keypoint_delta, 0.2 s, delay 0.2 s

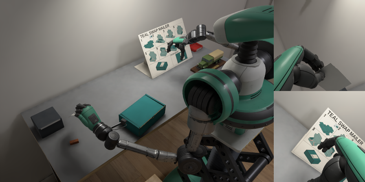R 228 699 1145, -10 99 10, -70 -14 70, 81, tips 15 -1 125, 23 95 126, 6 95 126, -10 40 66, -21 39 60. L -256 738 719, -68 41 61, 30 91 -27, 0, tips 15 -40 123, 23 -52 125, 6 -51 125, -11 -43 56, -22 -42 51. Base. Camera 919, 0 65 76, 100 0 0

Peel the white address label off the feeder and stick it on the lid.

R502500501499500499499500499t500500500i500500500m500500500r500500500l501500500 L502499500500504500498496502t500492497i499505498m500505497r500500500l500500500 B476432501
